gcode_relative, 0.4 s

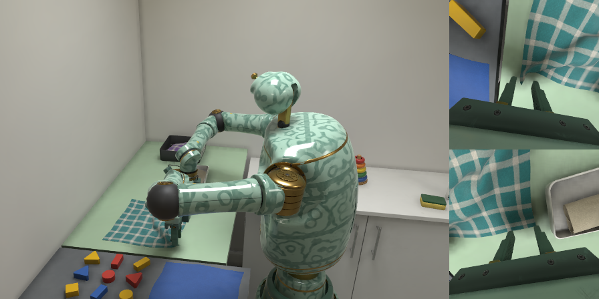R 442 -97 38, 0 0 -100, 3 -100 0, 41. L 433 111 37, 0 0 -100, 1 -100 0, 32. Base. Camera 128 1188 857, 13 -91 -40, -99 -15 3

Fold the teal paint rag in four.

T1 G91 G1 X1.1 Y-0.8 Z-13.1
T2 G91 G1 X1.2 Y3.1 Z-17.4 A0.0 B0.0 C0.0 S24.0
